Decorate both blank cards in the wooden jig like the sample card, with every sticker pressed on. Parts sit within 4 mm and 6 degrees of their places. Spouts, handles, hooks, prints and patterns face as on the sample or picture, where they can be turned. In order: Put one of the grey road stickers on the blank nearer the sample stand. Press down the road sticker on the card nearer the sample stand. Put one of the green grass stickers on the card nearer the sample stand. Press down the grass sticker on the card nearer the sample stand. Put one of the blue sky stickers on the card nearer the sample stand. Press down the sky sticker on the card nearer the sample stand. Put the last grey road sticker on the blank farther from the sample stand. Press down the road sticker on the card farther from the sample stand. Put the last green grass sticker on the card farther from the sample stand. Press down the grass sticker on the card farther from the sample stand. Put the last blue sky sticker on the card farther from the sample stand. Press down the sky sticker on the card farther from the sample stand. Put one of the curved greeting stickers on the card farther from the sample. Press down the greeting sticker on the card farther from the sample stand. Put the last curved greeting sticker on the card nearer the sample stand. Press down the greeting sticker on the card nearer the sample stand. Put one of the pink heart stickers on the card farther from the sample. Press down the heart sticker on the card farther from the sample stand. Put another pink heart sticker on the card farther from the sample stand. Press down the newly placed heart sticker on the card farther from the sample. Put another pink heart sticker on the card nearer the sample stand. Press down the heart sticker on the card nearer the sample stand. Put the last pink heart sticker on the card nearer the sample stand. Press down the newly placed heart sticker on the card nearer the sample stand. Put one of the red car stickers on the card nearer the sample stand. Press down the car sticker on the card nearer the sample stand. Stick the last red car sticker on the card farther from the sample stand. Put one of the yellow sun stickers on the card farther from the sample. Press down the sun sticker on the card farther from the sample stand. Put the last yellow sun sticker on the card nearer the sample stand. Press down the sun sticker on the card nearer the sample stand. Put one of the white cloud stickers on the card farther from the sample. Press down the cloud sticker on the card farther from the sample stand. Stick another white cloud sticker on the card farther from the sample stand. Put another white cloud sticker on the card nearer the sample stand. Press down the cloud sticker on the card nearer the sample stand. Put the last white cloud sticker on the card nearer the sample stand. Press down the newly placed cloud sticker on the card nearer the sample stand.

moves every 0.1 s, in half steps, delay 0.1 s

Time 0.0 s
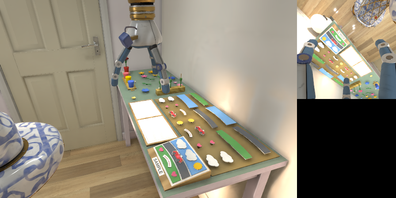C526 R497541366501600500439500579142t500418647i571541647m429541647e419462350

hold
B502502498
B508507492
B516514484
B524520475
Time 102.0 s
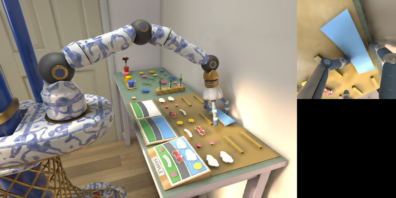C526 R576614437517598488570480432105t500502640i558533647m403556627e491519440

R500494500
hold
hold
hold
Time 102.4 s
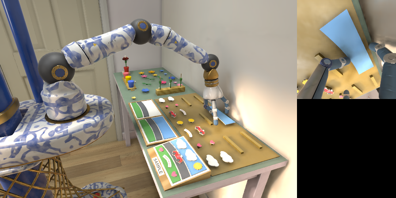C526 R576613437517598488570480432105t500502640i558533647m403556627e491519440

R496498499500498500500
R492498499500496500500
R494502499500496500500
R498506500
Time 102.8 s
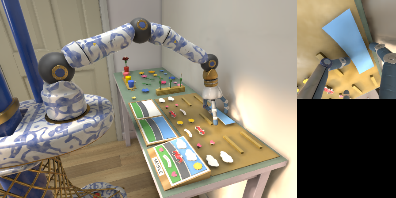C526 R575613436517598489571480433105t500502640i558533647m403556627e491518441

R500510500
R500508500
hold
hold
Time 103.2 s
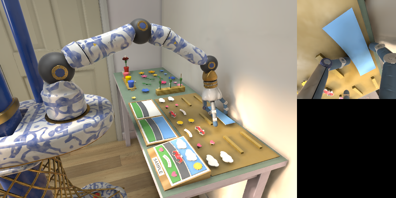C526 R575615437517598488572480433105t500502640i558533647m403556627e491518441

hold
Ri496498501
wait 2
Ri498499500
hold
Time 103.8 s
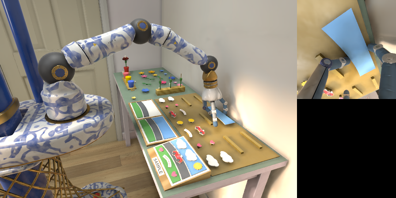C526 R575615437517598489572480433102t500502640i555532648m403556627e491518441

Ri499499500
Ri499499500
hold
hold
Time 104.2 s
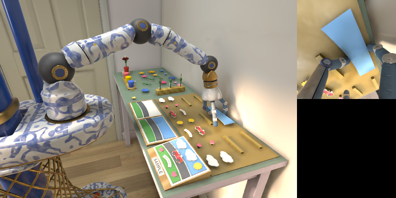C526 R575615436517598489572480433101t500502640i554531647m403556627e491518441

Ri499499499
hold
Ri498499500
Rt500499501i497499500
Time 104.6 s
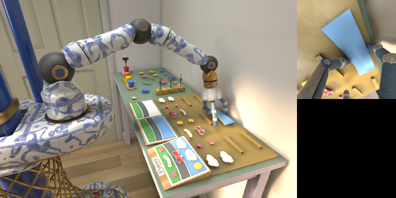C526 R575615436517598489572480433101t500502640i553530647m403556627e491518441

hold
Rt500500501
hold
hold
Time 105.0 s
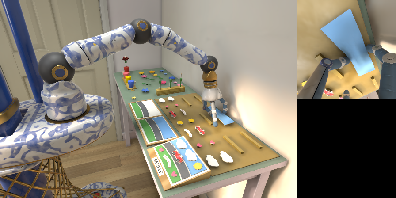C526 R575615437517598489572480433099t500502641i551529647m403556627e491518441

Rt500499500
Rt500499500
R500496500
R500492500
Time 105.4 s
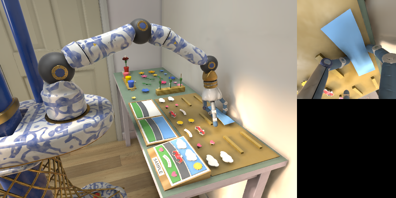C526 R575615436517598489572480433099t500501641i551529647m403556627e491518441

R500486500e495496505
R500482500
R500486500
hold
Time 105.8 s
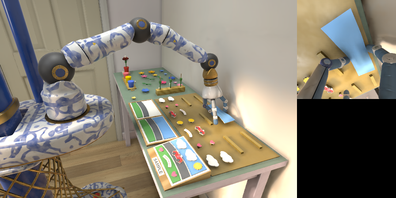C526 R575612437517598489572480433098t500501641i551529647m403556627e490517441

R500500500
hold
hold
hold
R492480503
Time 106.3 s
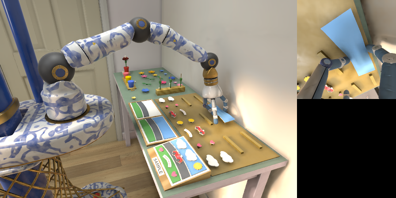C526 R575612437517598489572480433098t500501641i551529647m403556627e490517441

R477464507
R445462516
R415476526500502500500
R398488532
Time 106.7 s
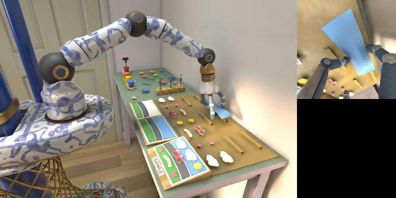C526 R569607438517598489572480433098t500501641i551529647m403556627e485510443

R392494533
R390498532
R390500534500502502500
R392500535
